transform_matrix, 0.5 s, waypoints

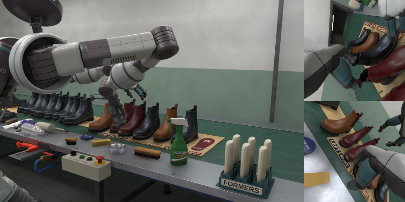R 581 -32 865, 11 -22 -97, 83 55 -3, 75, tips 21 10 153, 30 106 155, 6 106 155. L 800 56 994, 63 12 -77, -18 98 0, 75, tips 22 -11 153, 30 -106 155, 6 -106 154. Base. Camera -403 -1236 1253, 71 68 -16, 69 -72 1
right matrix: -0.542 0.833 0.110 0.581 0.805 0.553 -0.217 -0.032 -0.242 -0.029 -0.970 0.865; gripper: 0.075; thumb: 0.021 0.010 0.153; index: 0.030 0.106 0.155; middle: 0.006 0.106 0.155
left matrix: -0.755 -0.181 0.631 0.800 -0.137 0.983 0.119 0.056 -0.642 0.003 -0.767 0.994; gripper: 0.075; thumb: 0.022 -0.011 0.153; index: 0.030 -0.106 0.155; middle: 0.006 -0.106 0.154
base: 0.000 0.000 0.000

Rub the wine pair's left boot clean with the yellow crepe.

right matrix: -0.912 0.372 0.171 0.486 0.363 0.928 -0.080 0.003 -0.189 -0.011 -0.982 0.825; thumb: 0.021 0.011 0.153
left matrix: -0.755 -0.180 0.630 0.800 -0.136 0.984 0.117 0.055 -0.641 0.002 -0.768 0.991; thumb: 0.022 -0.010 0.153; middle: 0.006 -0.105 0.154
